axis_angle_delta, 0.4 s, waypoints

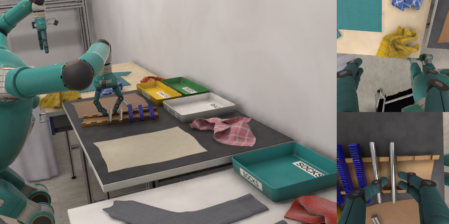R 420 -230 45, 1 0 -100, -97 24 -1, 22, tips 0 -20 145, 12 19 146, -12 19 146. L 266 381 230, 0 0 -100, 0 -100 0, 126, tips 0 75 145, 12 -74 147, -12 -74 147. Base. Camera 115 -1749 498, 32 90 -30, 93 -36 -8

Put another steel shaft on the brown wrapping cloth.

right position: 0.0 0.0 -2.1; rotation: 0.16 0.36 -0.92 0.9; thumb: 0.0 0.0 0.0; index: 0.0 0.0 0.0; middle: 0.0 0.0 0.0
left position: 0.0 0.0 0.0
